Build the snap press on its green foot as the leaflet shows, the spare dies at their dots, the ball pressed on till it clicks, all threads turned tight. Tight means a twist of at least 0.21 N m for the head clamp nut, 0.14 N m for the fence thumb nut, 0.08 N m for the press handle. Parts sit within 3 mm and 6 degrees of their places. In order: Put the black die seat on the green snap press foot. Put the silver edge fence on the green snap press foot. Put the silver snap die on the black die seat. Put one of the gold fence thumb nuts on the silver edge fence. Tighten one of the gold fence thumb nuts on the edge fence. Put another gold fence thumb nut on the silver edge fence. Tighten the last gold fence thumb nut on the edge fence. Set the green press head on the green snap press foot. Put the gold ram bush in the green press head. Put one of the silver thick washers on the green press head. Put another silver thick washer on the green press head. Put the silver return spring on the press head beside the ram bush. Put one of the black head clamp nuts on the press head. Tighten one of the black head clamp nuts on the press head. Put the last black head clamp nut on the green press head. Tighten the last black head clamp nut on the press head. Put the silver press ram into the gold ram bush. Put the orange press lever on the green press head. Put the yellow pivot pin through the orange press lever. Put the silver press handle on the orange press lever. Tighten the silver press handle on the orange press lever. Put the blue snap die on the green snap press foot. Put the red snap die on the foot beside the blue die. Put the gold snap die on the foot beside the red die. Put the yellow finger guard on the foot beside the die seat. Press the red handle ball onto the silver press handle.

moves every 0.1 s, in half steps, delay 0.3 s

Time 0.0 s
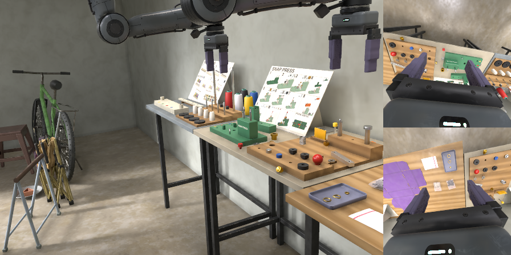C516 R599531467500600500458500591094e513486441 L524539579500600500459500591094e439494547

hold
B500501504
B502502513
B504505525
B505508537
B506510548
B507511557
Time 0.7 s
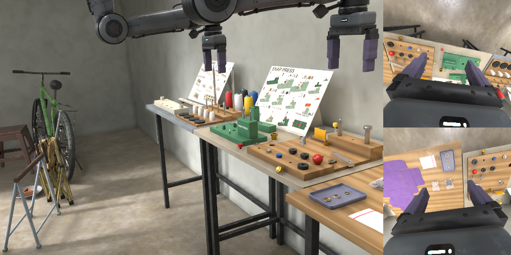C516 R600531475500600500455500589094e515486445 L520539584500600500455500589094e437494549

B508513564
B509514570
B509515573
B509515574
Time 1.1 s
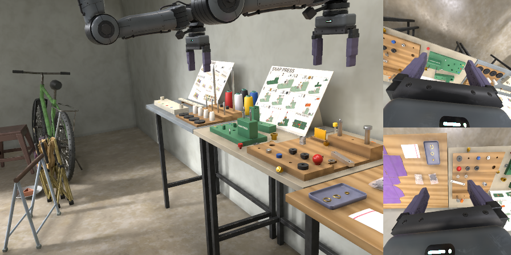C516 R599531508500600500440500580094e520486464 L502539602500600500440500580094e426494553

B509515573
B509514569
B508513564
B507511556
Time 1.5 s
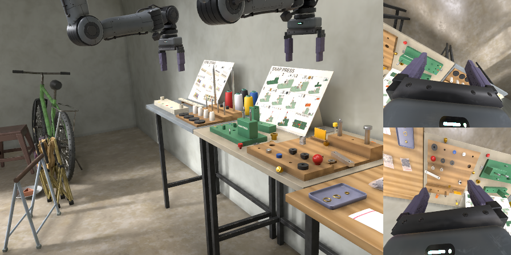C516 R589531552500600500423500564094e522486491 L473539621500600500424500564094e410494556

B506509547
B505507537
B503505525
B502502512
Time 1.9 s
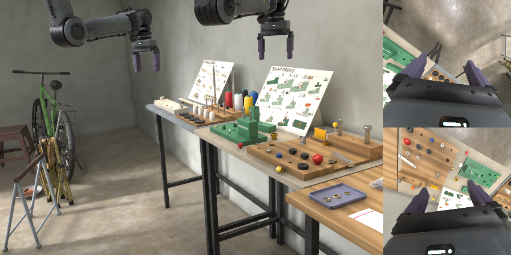C516 R574531583500600500413500550094e520486512 L448539630500600500413500550094e398494555

B501501506
B503501512
B506502525
B509503538
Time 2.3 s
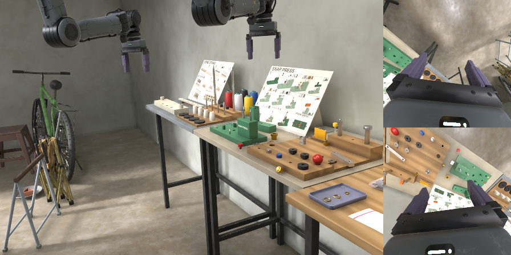C516 R569531592500600500411500545094e519486517 L441539632500600500411500545094e395494555

B511504549
B513504558
B514505565
B515506570
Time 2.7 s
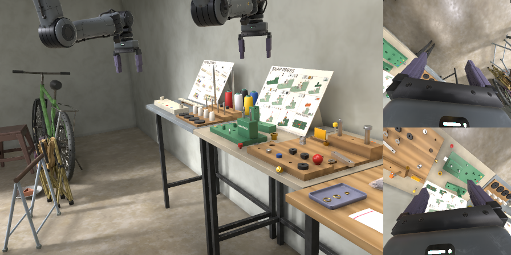C516 R559531609500600500406500535094e517486530 L427539636500600500406500535094e390494554

B516506573
B517506574
B517506572
B515506568
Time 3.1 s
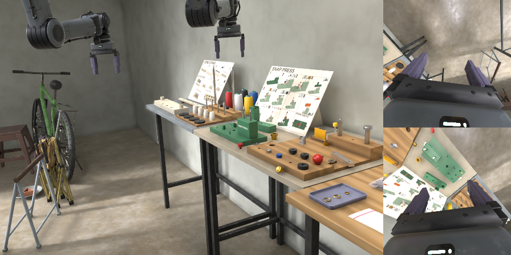C516 R534531640500600500401500514094e510486554 L399539638500600500401500514094e380494550

B514506563
B512505556
B510503547
B508502536
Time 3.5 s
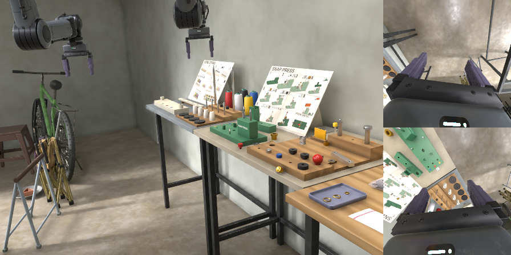C516 R503531665500600500400500493094e498486576 L372539634500600500400500493094e372494544

B506502523
B503501511
hold
hold
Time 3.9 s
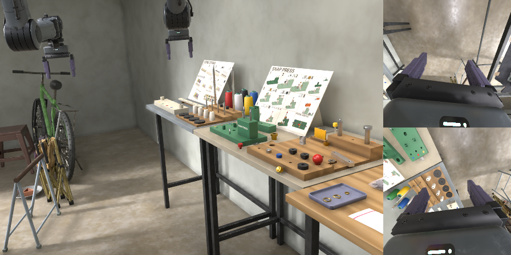C516 R484531676500600500402500481094e489486586 L357539630500600500402500481094e368494540

hold
hold
E497499
E480495
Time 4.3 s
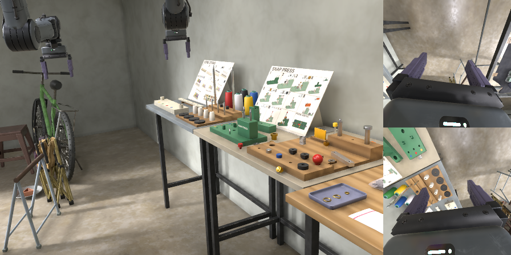C516 R483531676500600500402500481094e489486587 L357539629500600500402500481094e368494540

E453489
E420482
E390475
E368470
E356467
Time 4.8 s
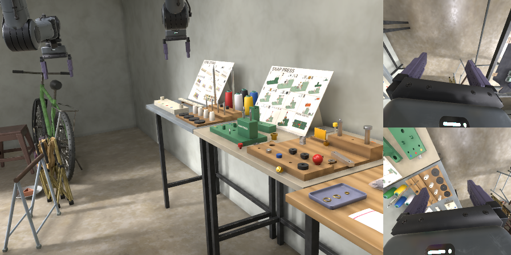C516 R483531676500600500402500481094e489486587 L357539629500600500402500481094e368494540

E355466
E365469
E386473
E416480
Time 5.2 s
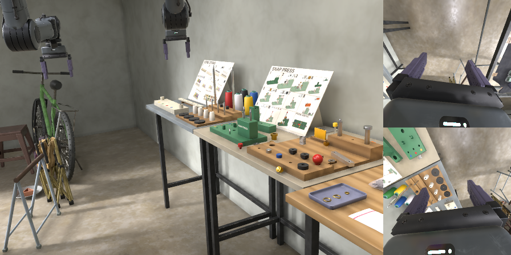C516 R483531676500600500402500481094e489486587 L357539629500600500402500481094e368494540

E450488
hold
hold
hold
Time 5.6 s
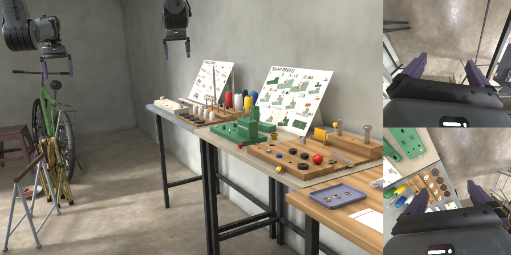C516 R483531676500600500402500481094e489486587 L357539629500600500402500481094e368494540

hold
hold
hold
hold
hold
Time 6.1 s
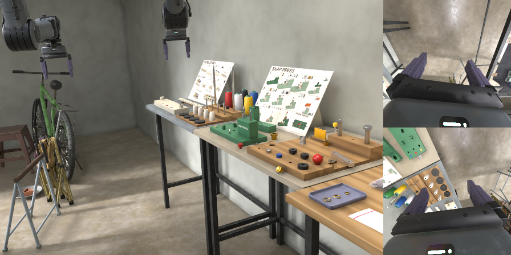C516 R483531676500600500402500481094e489486587 L357539629500600500402500481094e368494540

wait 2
Re491498505
R509496500501504503500
R523490497504512506500
R544480493507522510500
R568468489511534516500
R587460486513542519500
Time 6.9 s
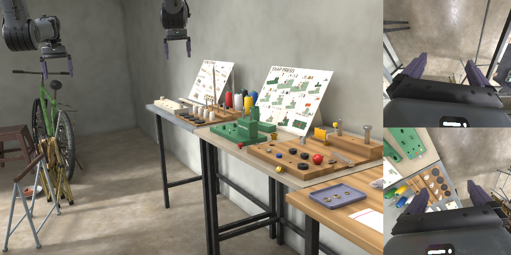C516 R485530677499600501401499483094e488486587 L357539629500600500402500481094e368494540

R599456485517548521500
R602452486519550522500e467494505
R603452485518552523500e462484521
R604450483520552524500e471482526
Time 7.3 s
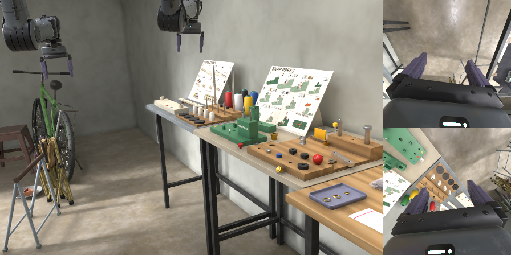C516 R504521674486598515402484515094e485488582 L357539629500600500402500481094e368494540

R605450481521552522500e479480532
R600452481522552521500
R596452481523552521500
R592452480524550519500
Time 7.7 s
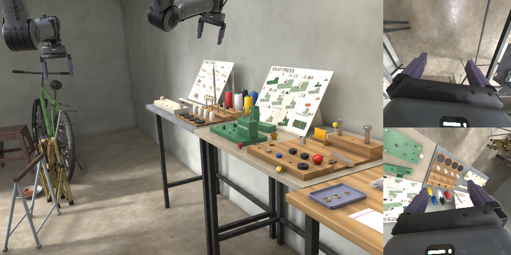C516 R527510669479591537420462547094e477484588 L357539629500600500402500481094e368494540

R589454478524550519500
R586456479525550518500
R580458478526550516500
R574460476526550516500
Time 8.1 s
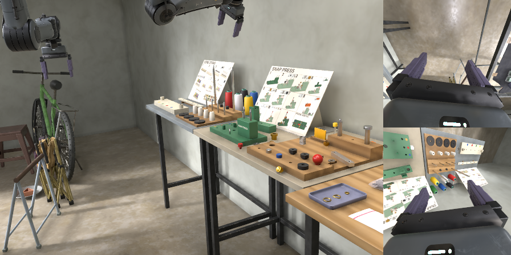C516 R548500664484578560451441564094e475476598 L357539629500600500402500481094e368494540

R570462474526550516500
R566460475524552515500
R562460473524552515500
R558460469521552516500
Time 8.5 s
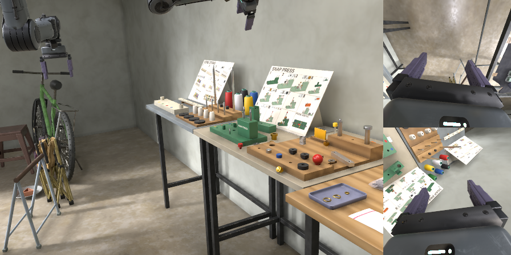C516 R565492658501563578485423562094e474465610 L357539629500600500402500481094e368494540

R556460468520552515500
R552460466517554516500
R549458465516554518500
R544460460513554519500
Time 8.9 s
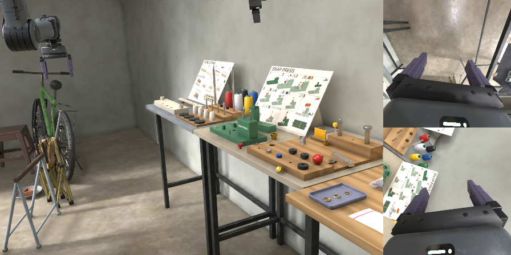C516 R578483651527551582518414547094e474451619 L357539629500600500402500481094e368494540

R543458458511556520500
R539458456511552520500
R533460460509548519500
R530458461508546521500e556544483
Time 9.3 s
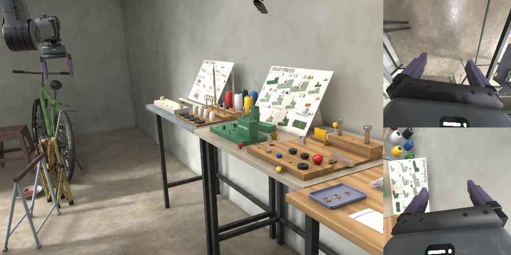C516 R588474643552549570547415524094e471452618 L357539630500600500402500481094e368494540

R528460458507546523500e565478527
R528454456508546526500e559412564
R527454449508548532500e551358582
R527450444508548536500e553324574
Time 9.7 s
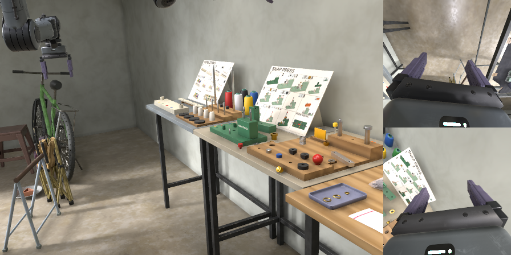C516 R595464633567554552564423497094e481460615 L357539629500600500402500481094e368494540

R525446439507546538500e556310551
R524444436506546540500e556306527
R523444434507544543500e563312502
R522442431507542543500e569314474
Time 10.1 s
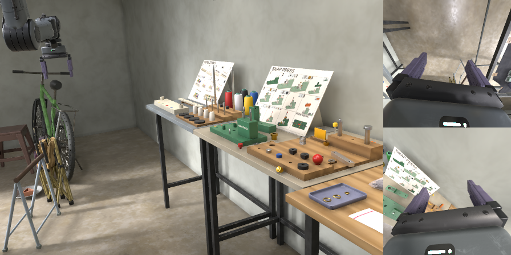C516 R601453621566568531575442467094e493425630 L357539629500600500402500481094e368494540

R521440428509540543500e568320449
R519440427510540542500e570334426
R518440429508538541500e568350406
R517444433508534541500e564368391
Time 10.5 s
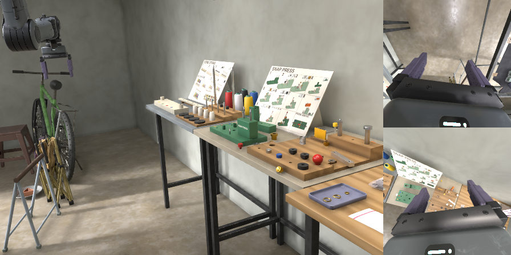C516 R606440605548586517574470440094e507384625 L357539629500600500402500481094e368494540

R512454444508526532500e550400397
R508468458505520522500e534434419
R504482476502512514500e519466452
R502492490e508488482
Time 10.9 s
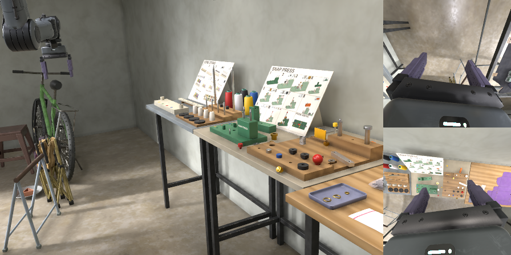C516 R610427591526596514561495421094e521355603 L357539629500600500402500481094e368494540

hold
R500500500
hold
hold
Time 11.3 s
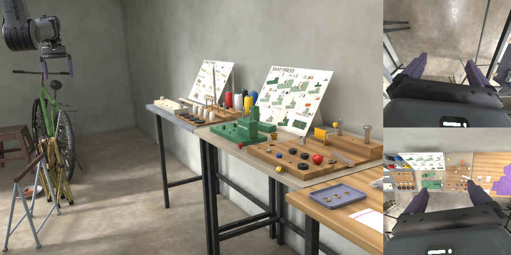C516 R610425587520597514557500418094e524350597 L357539629500600500402500481094e368494540

R500502500 L500502500
R500508500e500508500 L500508500e500510500
R500518500e501520498 L500518500e500520500
R500528500e501528498 L500528500e500530500
R500536500e500536500 L500536500e500536500
R500544500e501542503 L500544500e500540500
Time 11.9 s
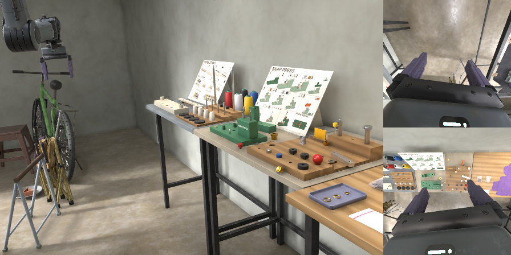C516 R610427587520597514557500418094e524352597 L357541629500600500402500481094e368496540

R500552500e503546503 L500552500e501540498
R500546500e502542501 L500546500e501540498
R500540500e500540500 L500538500e500540500
R500538500e500540500 L500538500e500540500
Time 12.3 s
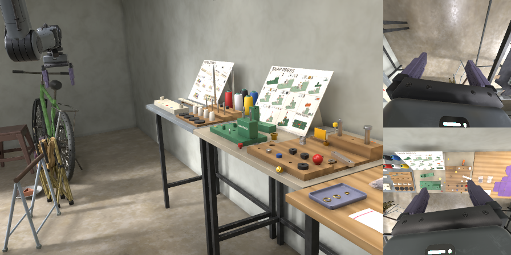C516 R610437587520597514557500418094e524361597 L357551629500600500402500481094e368505540

R500540500e500540500 L500540500e500540500
R500540500e500540500 L500540500e500540500
R500538500e501538498 L500538500e500540500
R500540500e500540500 L500540500e500540500
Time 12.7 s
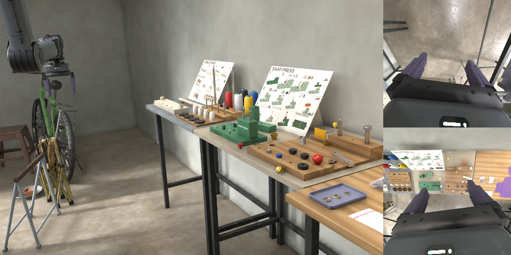C516 R610446587520597514557500418094e524370597 L357560629500600500402500481094e368514540

R500538500e500540500 L500538500e500540500
R498540499e500540500 L500540500e500540500
R500542500e500540500 L500542500e500540500
R500540500e501540498 L500538500e500540500
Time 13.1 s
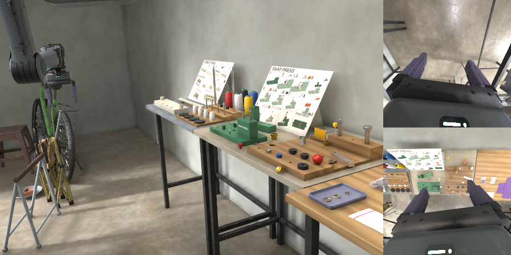C516 R610455587520597514557500418094e524379597 L357569629500600500402500481094e368523540

R500538500e501540498 L500538500e500540500
R500540500e500540500 L500542500e500540500
R500540500e500540500 L500540500e500540500
R500540500e500540500 L500538500e500540500
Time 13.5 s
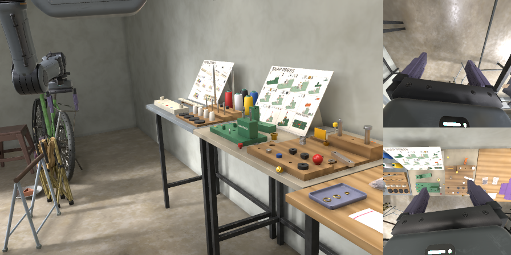C516 R610464587520597514557500418094e524388597 L357578629500600500402500481094e368532540

R500538500e500540500 L500538500e500540500
R500538500e500540500 L500538500e500540500
R500540500e500540500 L500540500e500540500
R500536500e499538497 L500536500e500540500
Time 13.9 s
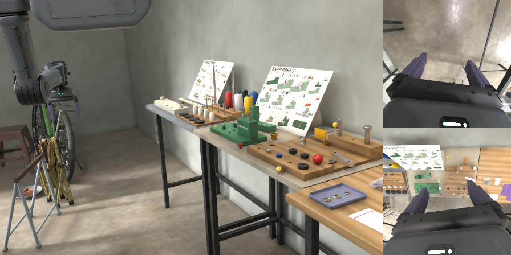C516 R610473587520597514557500418094e524397597 L357587629500600500402500481094e368541540

R500528500e498534495 L500528500e499540502
R500518500e500524496 L500518500e499528502
L500508500
hold
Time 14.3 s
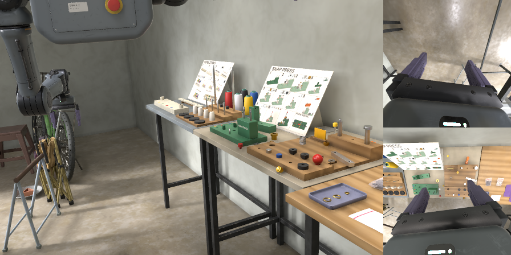C516 R610480587520597514557500418094e524404597 L357594629500600500402500481094e368548540

hold
hold
R500502500 L500502500
hold
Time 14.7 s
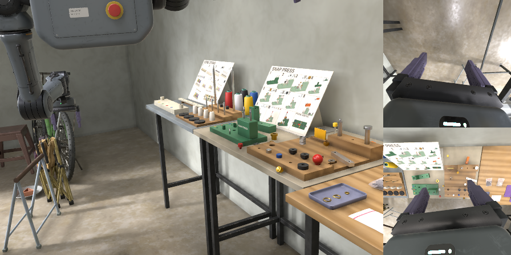C516 R610482587520597514557500418094e524407597 L357596629500600500402500481094e368551540

R500504500 L500504500
R500512500e500514500 L500512500e500514500
R500524500e501524498 L500524500e500526500
R500532500e501532498 L500532500e500534500
R500538500e500538500 L500538500e500538500
R500548500e501544503 L500548500e501542498
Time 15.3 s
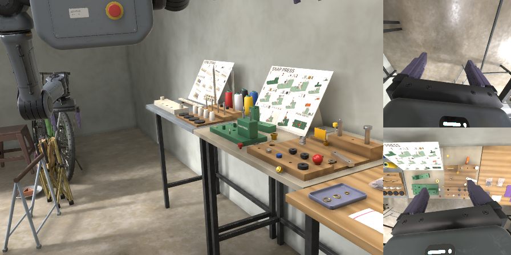C516 R610484587520597514557500418094e524410597 L357598629500600500402500481094e368554540

R500552500e503546503 L500552500e501542498
R500546500e501544503 L500546500e500540500
R500540500e500540500 L500540500e500540500
R500540500e500540500 L500538500e500540500
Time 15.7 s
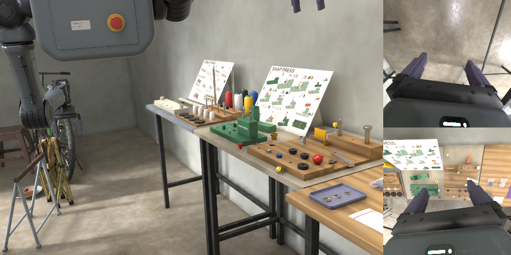C516 R610494587520597514557500418094e524419597 L357608629500600500402500481094e368563540

R500542500e500540500 L500540500e500540500
R498542499e500540500 L500542500e500540500
R500538500e500540500 L500540500e500540500
R500540500e500540500 L500540500e500540500
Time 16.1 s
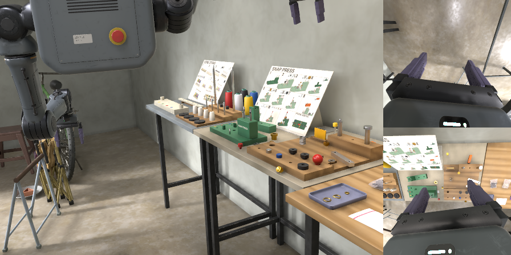C516 R610503587520597514557500418094e524429597 L357617629500600500402500481094e368572540

R500538500e501540498 L500538500e500540500
R500540500e501540498 L500540500e500540500
R500542500e500540500 L500540500e500540500
R500538500e500540500 L500538500e500540500
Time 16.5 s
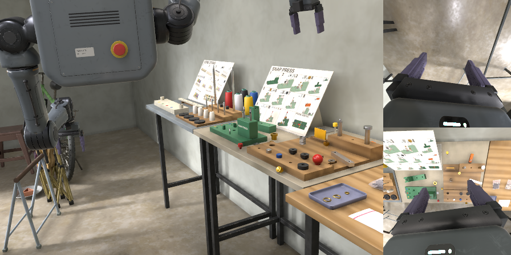C516 R610512587520597514557500418094e524438597 L357626629500600500402500481094e368581540

R500540500e500540500 L500540500e500540500
R500540500e500540500 L500542500e500540500
R500538500e500540500 L500538500e500540500
R500540500e500540500 L500540500e500540500
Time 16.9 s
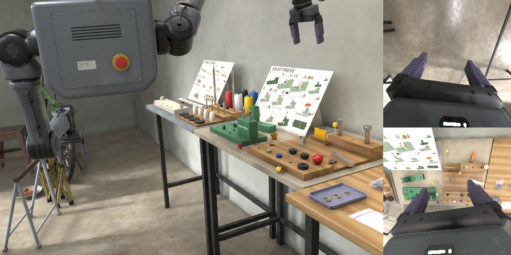C516 R610521587520597514557500418094e524447597 L357635629500600500402500481094e368590540

R500540500e500540500 L500540500e500540500
R500538500e500540500 L500538500e500540500
R500538500e501538498 L500536500e500540500
R500534500e499536497 L500532500e500540500
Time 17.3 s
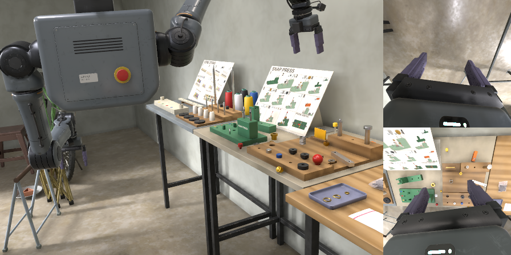C516 R610529587520597514557500418094e524453597 L357643629500600500402500481094e368597540

R500524500e498530495 L500524500e499534502
R500512500e499518497 L500514500e499520502
hold
hold
